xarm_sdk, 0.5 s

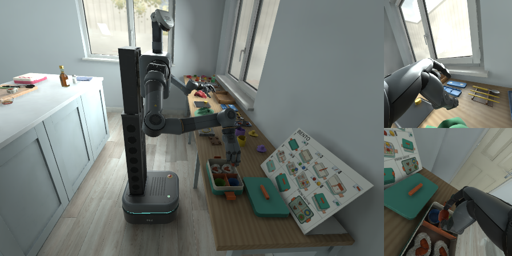R 457 -497 136, 11 0 -99, 0 -100 0, 14, tips 17 25 123, 25 66 125, 6 44 72, -13 40 65. L 488 381 205, 67 -1 -74, -53 -70 -47, 37, tips 17 -9 124, 27 -83 125, 6 -44 74, -13 -40 67. Base. Camera 166 -1185 669, 10 88 -46, 99 -7 8
right.set_servo_cartesian([457.5, -497.4, 136.0, -179.9, -6.4, -0.1])
right.set_gripper_position(123)
right.move_thumb(16.6, 24.7, 123.1)
right.move_index(25.2, 66.2, 125.1)
right.move_middle(5.6, 43.9, 72.5)
right.move_ring(-13.2, 40.3, 64.7)
left.set_servo_cartesian([488.1, 381.4, 204.7, -147.3, -28.7, -54.0])
left.set_gripper_position(329)
left.move_thumb(16.5, -9.5, 123.7)
left.move_index(26.8, -82.6, 125.2)
left.move_middle(5.6, -43.7, 74.4)
left.move_ring(-13.1, -40.0, 66.6)
base.move(0.0, 0.0, 0.0)

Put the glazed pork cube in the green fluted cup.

right.set_servo_cartesian([399.0, -525.9, 95.6, -179.5, -5.4, -8.7])
right.set_gripper_position(99)
right.move_thumb(16.8, 26.5, 122.8)
right.move_index(25.4, 64.5, 124.3)
right.move_middle(5.6, 43.8, 73.0)
right.move_ring(-13.1, 40.4, 64.6)
left.set_servo_cartesian([488.1, 381.3, 204.7, -147.3, -28.7, -54.0])
left.move_thumb(16.4, -9.4, 123.7)
left.move_index(26.6, -82.8, 125.2)
left.move_middle(5.6, -43.7, 74.5)
left.move_ring(-13.1, -40.0, 66.1)
